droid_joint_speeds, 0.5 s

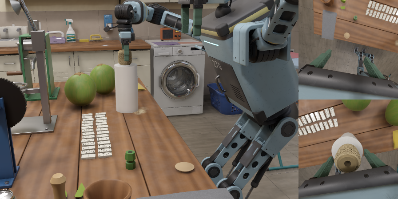R joints 141 37 -101 94 -71 92 -124, 525 -189 1047, 1 1 -100, 0 -100 -1, 94. L joints 23 129 24 94 131 -101 18, 399 432 1216, 0 0 -100, 0 -100 0, 100. Torso joints 397. Camera 691 1343 1292, -17 -94 -29, -98 18 -1

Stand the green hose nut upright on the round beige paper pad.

[0.27, -0.06, 0.10, -0.17, 0.22, 0.29, -0.04, 0.15, -0.45, 0.00, -0.01, 0.07, -0.14, 0.48, 0.04, 0.36, -0.001]
